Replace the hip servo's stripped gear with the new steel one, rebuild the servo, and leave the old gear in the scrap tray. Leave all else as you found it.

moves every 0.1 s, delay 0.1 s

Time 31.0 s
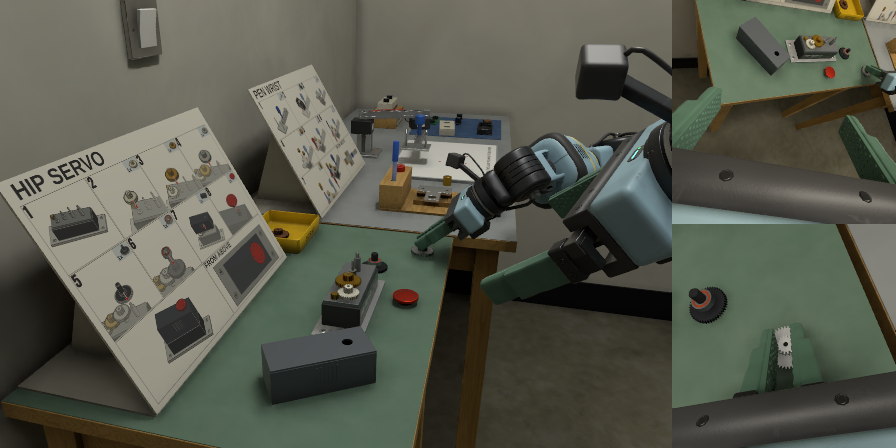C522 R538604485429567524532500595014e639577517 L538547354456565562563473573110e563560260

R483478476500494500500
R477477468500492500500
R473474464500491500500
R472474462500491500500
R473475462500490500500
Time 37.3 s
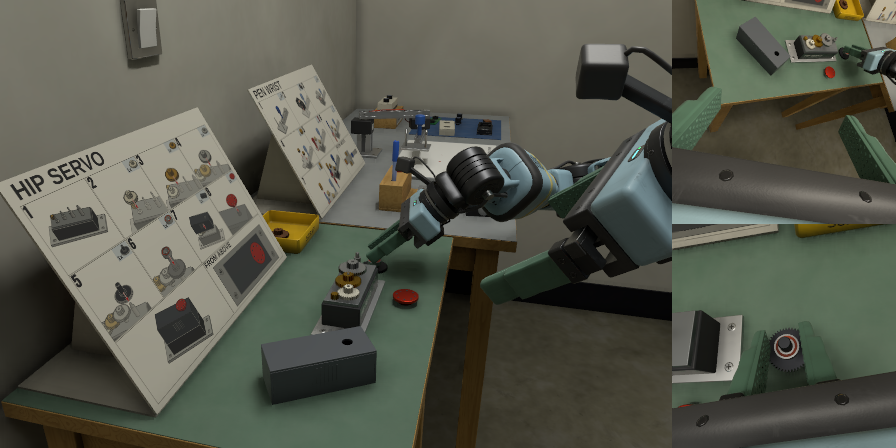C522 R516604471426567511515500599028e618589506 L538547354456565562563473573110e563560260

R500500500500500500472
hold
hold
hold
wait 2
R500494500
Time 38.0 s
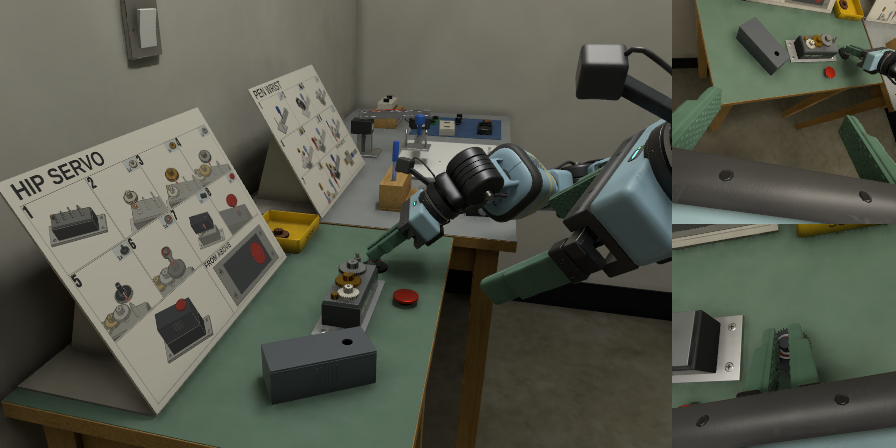C522 R516604471426567511515500599010e618589506 L538547354456565562563473573110e563560260

R500487499
R497476493500498500500e488490501
R495468486500496500500
R493461481500495500500
R492461476500494500500
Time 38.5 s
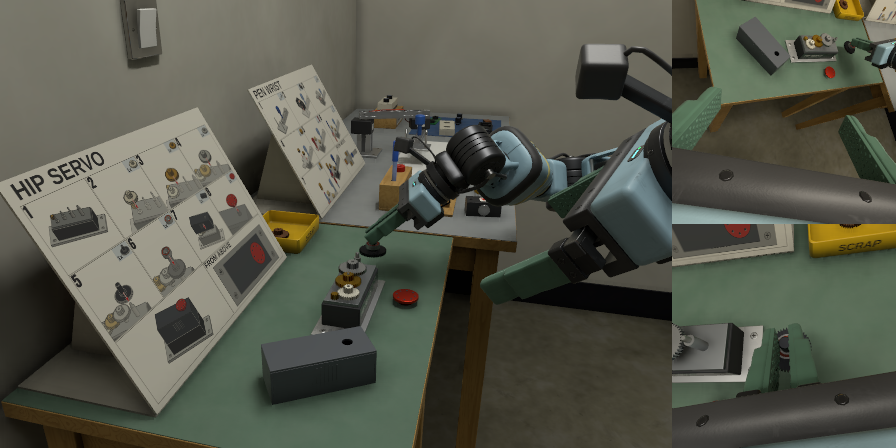C522 R514590466426567507510500599010e611585505 L538547354456565562563473573110e563560260

R489468468500493500500
R487479462500493500500
R487491463500494500500
R490499470500496500500
R494505481
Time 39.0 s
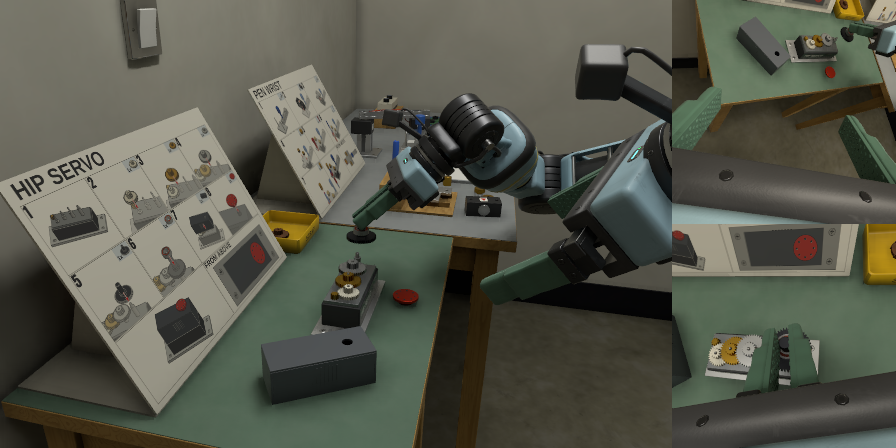C522 R508581448426567499499500600010e596583496 L538547354456565562563473573110e563560260

R498508492500499501500
R500507498
hold
R500500501
hold
hold
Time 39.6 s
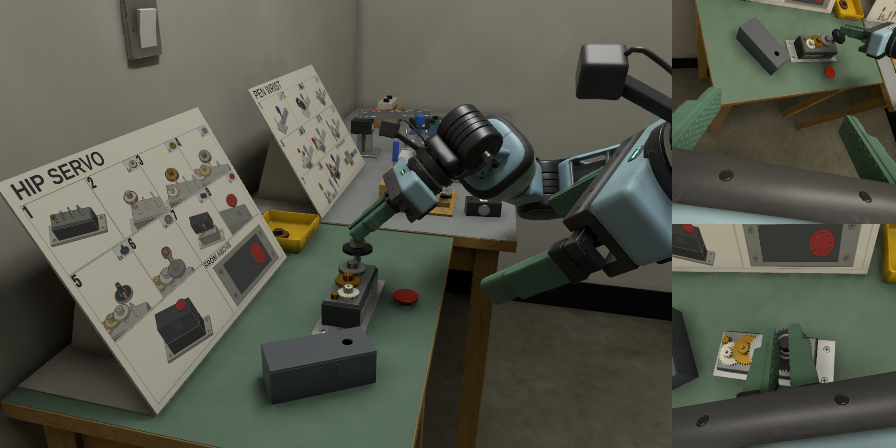C522 R507584446425567498498500600010e596585495 L538547354456565562563473573110e563560260

hold
R500500500
R500502500
R500504500
R500506500
hold
R501502500
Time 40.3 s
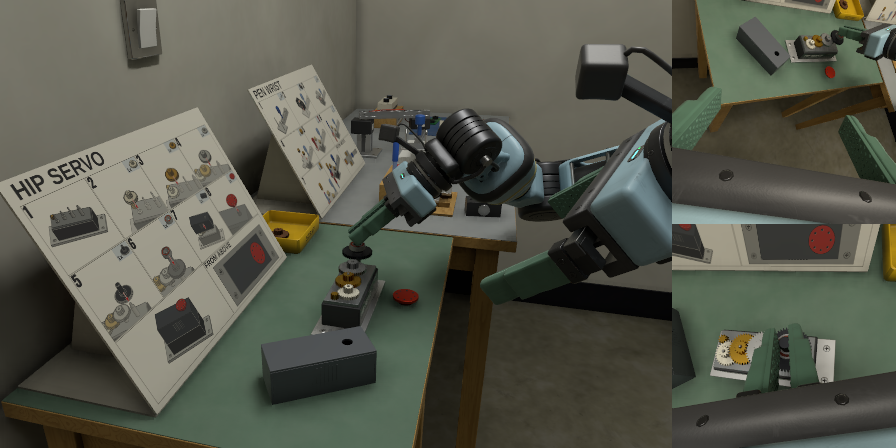C522 R507586446425567499498500600010e597586495 L538547354456565562563473573110e563560260

hold
hold
R500502500500500499500
R500504500
R500504500
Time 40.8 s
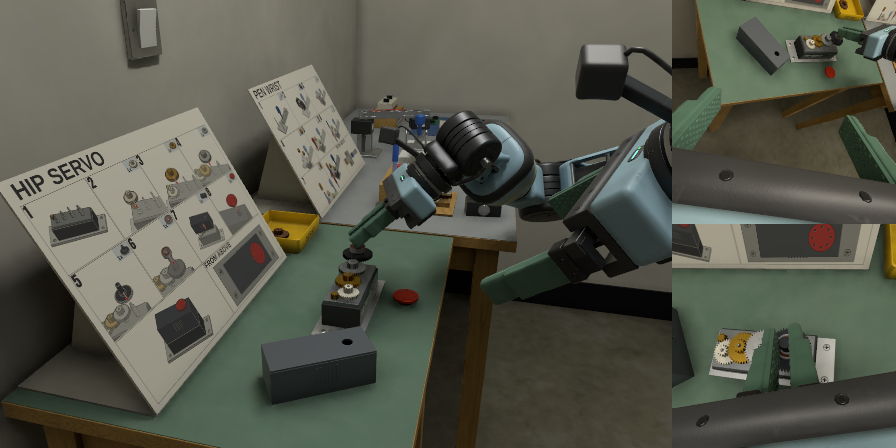C522 R507587446426567498498500600010e597586495 L538547354456565562563473573110e563560260

hold
R500501500
hold
R500501500500500500518
hold
hold
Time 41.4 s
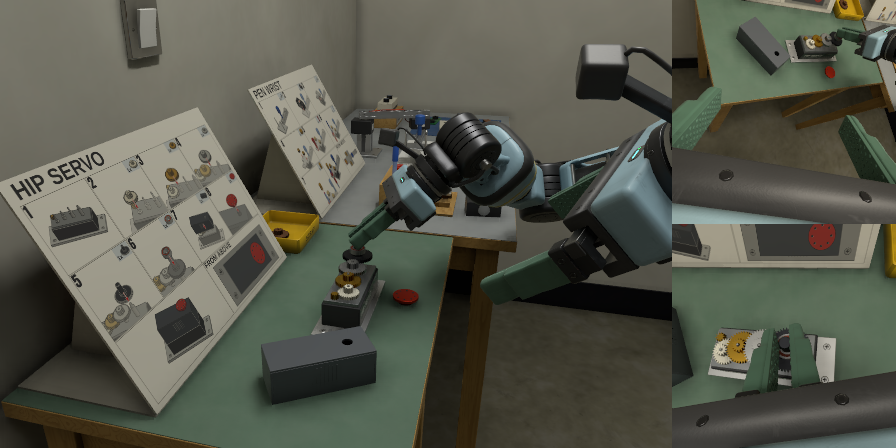C522 R507587446426567498498500600026e597586495 L538547354456565562563473573110e563560260

R500500500
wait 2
R500493500
R499487497
R496485484500498500500
R492489469500496500500
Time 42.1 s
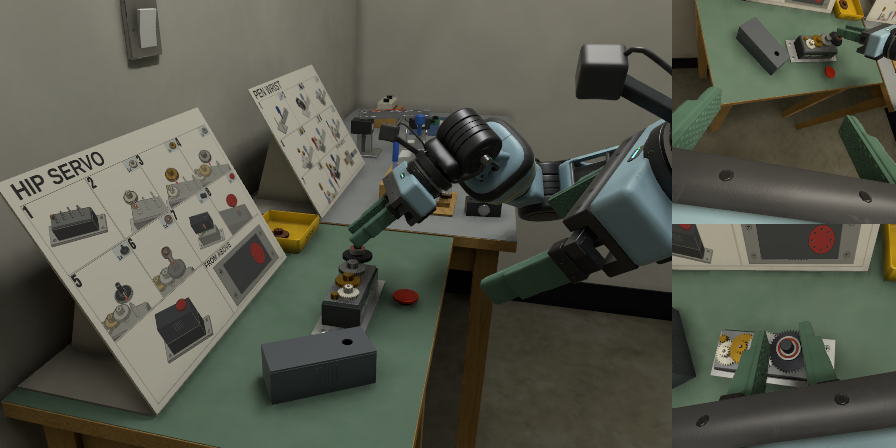C522 R507584445426567498498500600028e594585493 L538547354456565562563473573110e563560260

R489496456500495500500
R488505449500494500520
R488511447500494501500
R488514448500493501533
R488515448500493501500
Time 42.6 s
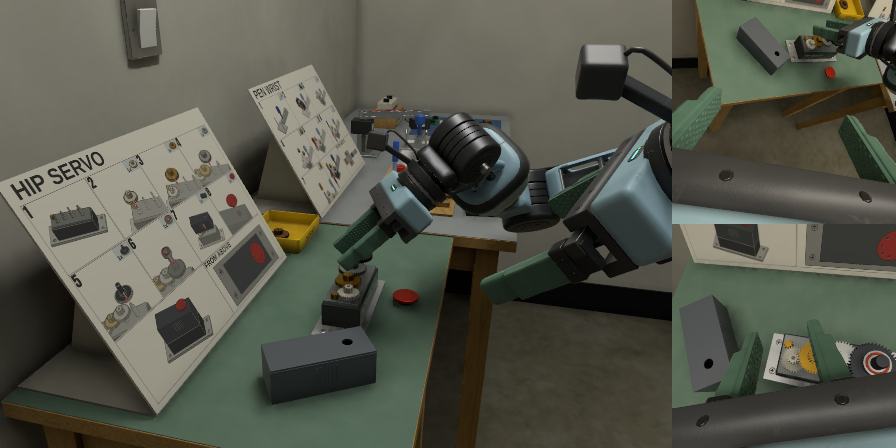C522 R501585420426567491488500599056e582586477 L538547354456565562563473573110e563560260

R488515449500494501515
R489514451500494501500
R490513457500494501500
R493512471
R497510485499498500500
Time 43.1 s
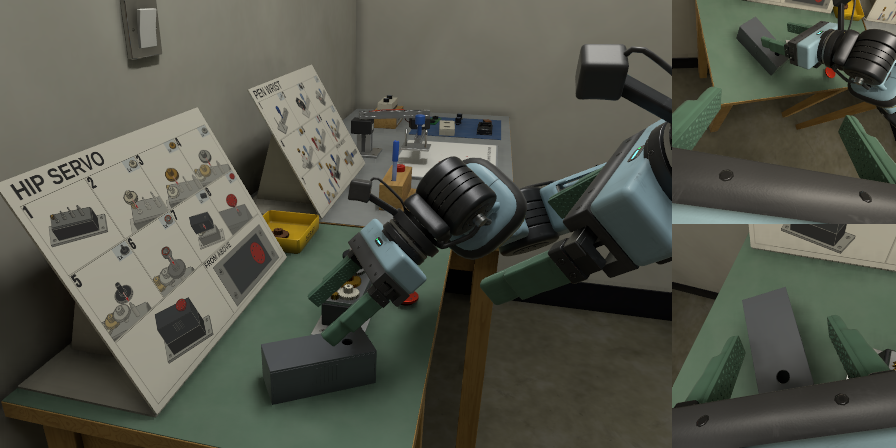C522 R495592395427566483477500597078e576588461 L538547354456565562563473573110e563560260

R499506495
hold
hold
R500505502500499500500
R500511503500498500500
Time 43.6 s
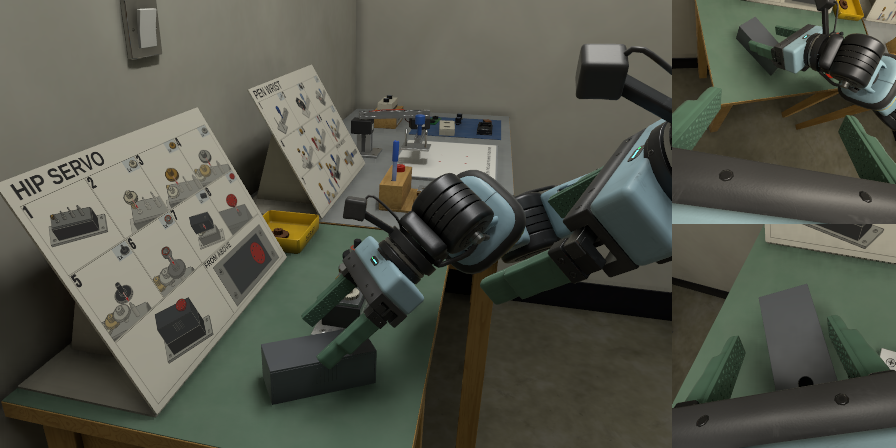C522 R494595393427566481475500597078e577589461 L538547354456565562563473573110e563560260

R500518504500496500500
R500521505500496500500
R500519504500497500500
R500514501
R500507500
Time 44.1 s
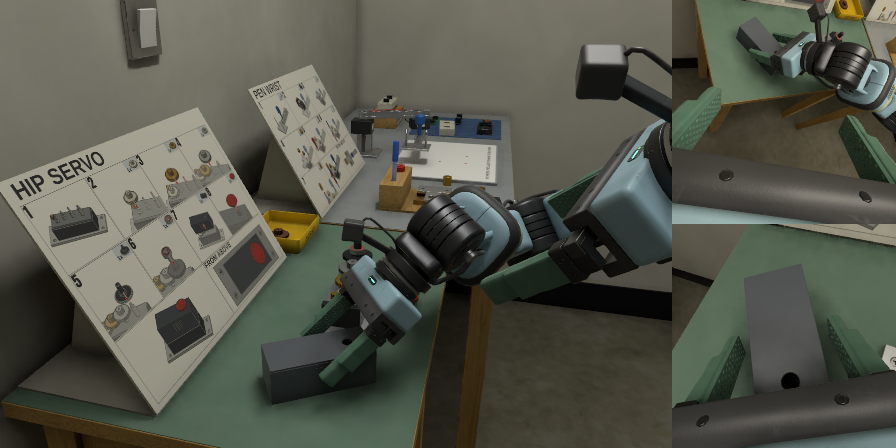C522 R494604395428566477470500595078e580593464 L538547354456565562563473573110e563560260

hold
hold
R500500500500500500460
R500500500500500500460
R500500500500500500460
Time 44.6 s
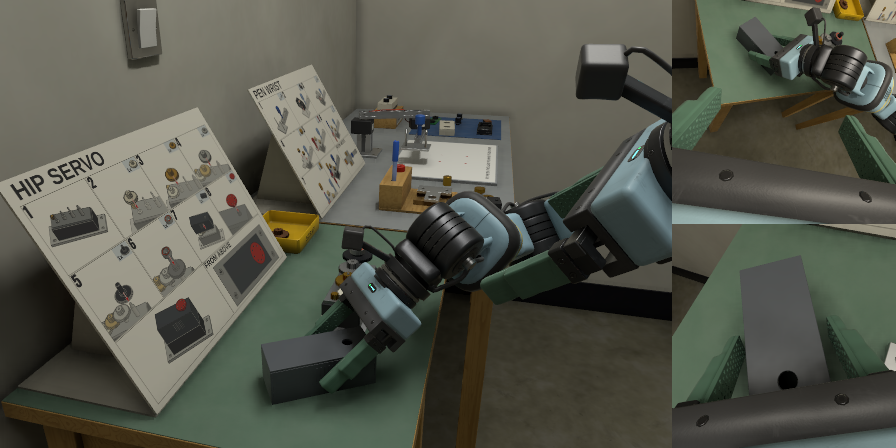C522 R494605395428566477470500595062e580593464 L538547354456565562563473573110e563560260

R500500500500500500460
R500500500500500500490
R500500500500500500490
R500500500500500500490
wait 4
R500494500
R500485501500499500500
R501475502500494500500e493485510
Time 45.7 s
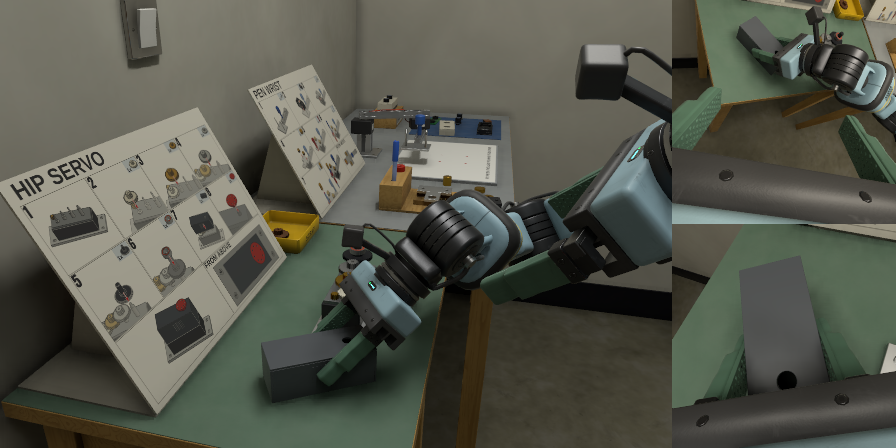C522 R494602395428566477469500595056e580592464 L538547354456565562563473573110e563560260

R502470503500488500500
R502464505500484500500
R503462508500482500500
R504465514500481500500
R505472520499481499500
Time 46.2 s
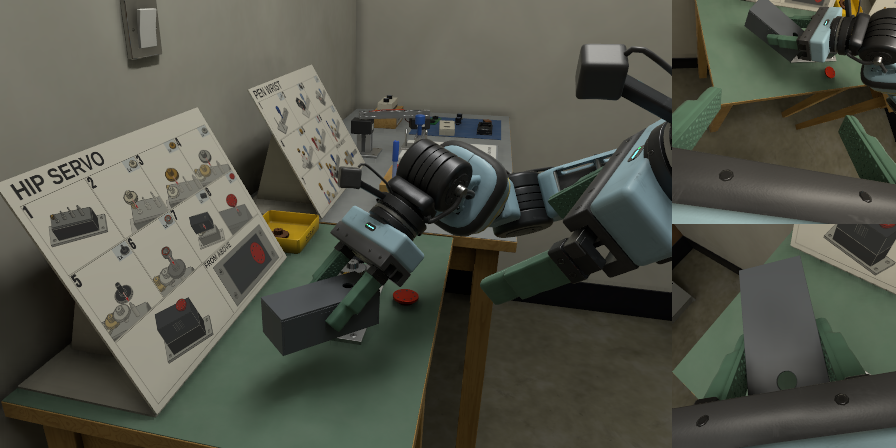C522 R496584398438566458444499583056e577581474 L538547354456565562563473573110e563560260

R507481524499481499500
R508488527500482500500
R508494532500482500500
R509496537500481499500
R511498539500481499500
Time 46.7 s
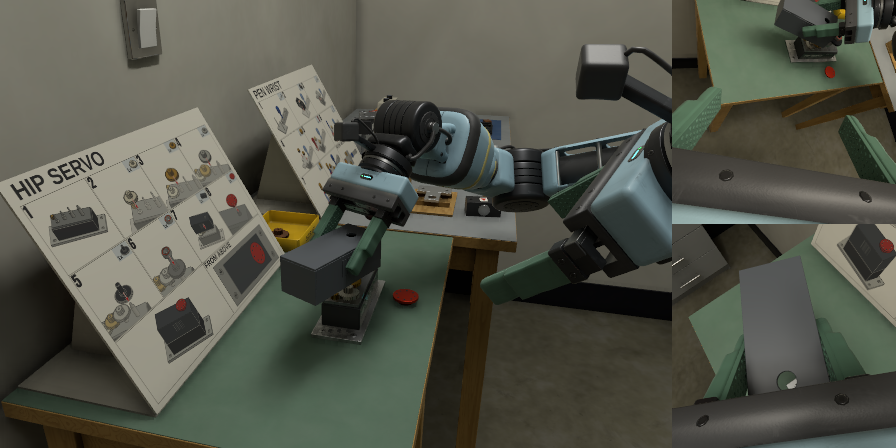C522 R500578414456566439419500558056e582576486 L538547354456565562563473573110e563560260

R511497539500481500500
R510497539500481500500
R510498538500482500500
R508507528500486500500
R505518518500491500500
